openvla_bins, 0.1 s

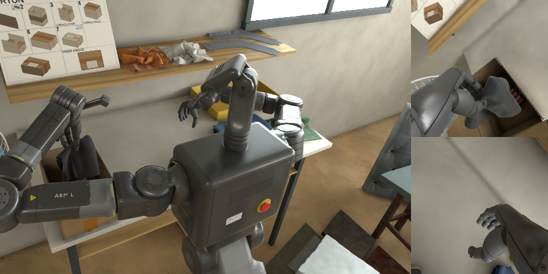R -78 -67 1529, -10 79 60, -73 -47 49, 53, tips 15 13 124, 21 81 125, 4 81 125, -12 82 122, -28 84 109. L -407 25 1080, -4 86 52, 53 45 -71, 1, tips 15 -36 123, 21 -54 124, 4 -51 125, -12 -47 121, -28 -88 110. Base. Camera 1805, 10 -80 -60

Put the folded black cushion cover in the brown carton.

128 128 128 128 128 128 141 128 128 128 128 128 128 128 128 128 128 128 128 128 128 128 128 135 132 125 129 126 0 128 128 128 128 128 128 128 128 128 128 128 128 128 128 128 128 128 128
